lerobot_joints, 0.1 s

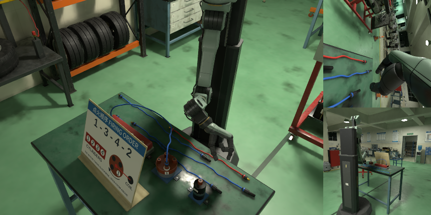R joints -10 21 102 49 -95 -104, 613 260 934, 54 32 -78, -48 88 3, 21, tips 20 28 149, 20 84 150, 8 53 89, -13 48 79. Torso joints 623. Base. Camera 1470 389 1920, -68 -35 -64, -45 90 -1
{"j1.pos": -10.1, "j2.pos": 20.9, "j3.pos": 101.5, "j4.pos": 48.5, "j5.pos": -95.1, "j6.pos": -104.3, "grip.pos": 18, "thumb_x.pos": 19.7, "thumb_y.pos": 27.9, "thumb_z.pos": 148.8, "index_x.pos": 20.1, "index_y.pos": 83.8, "index_z.pos": 150.5, "middle_x.pos": 8.4, "middle_y.pos": 52.6, "middle_z.pos": 89.4, "ring_x.pos": -13.2, "ring_y.pos": 48.2, "ring_z.pos": 79.5, "t1.pos": 622.6, "forward.pos": 0.0, "left.pos": 0.0, "turn_left.pos": 0.0}

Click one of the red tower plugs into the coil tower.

{"j1.pos": -10.6, "j2.pos": 22.9, "j3.pos": 96.9, "j4.pos": 52.1, "j5.pos": -98.7, "j6.pos": -111.4, "grip.pos": 18, "thumb_x.pos": 19.9, "thumb_y.pos": 27.8, "thumb_z.pos": 148.8, "index_x.pos": 20.0, "index_y.pos": 84.0, "index_z.pos": 150.5, "middle_x.pos": 8.3, "middle_y.pos": 51.8, "middle_z.pos": 88.8, "ring_x.pos": -13.2, "ring_y.pos": 48.2, "ring_z.pos": 79.6, "t1.pos": 622.6, "forward.pos": 0.0, "left.pos": 0.0, "turn_left.pos": 0.0}
